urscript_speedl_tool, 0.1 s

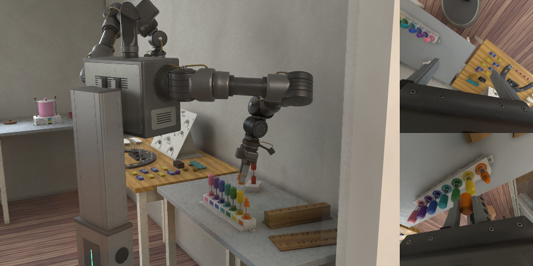R 151 556 1707, -25 97 -3, 15 1 -99, 24. L -184 234 2049, 0 100 0, -73 0 68, 110. Base. Camera 734, 0 21 98, 100 2 0

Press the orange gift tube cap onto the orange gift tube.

speedl(in_tool([0.022, 0.152, 0.066, -0.05, 0.00, -0.11]), a=5) # right
rq_move(254) # right
speedl(in_tool([0.000, 0.000, 0.000, 0.00, 0.00, 0.00]), a=5) # left
rq_move(0) # left
set_base([0.000, 0.000, 0.00])
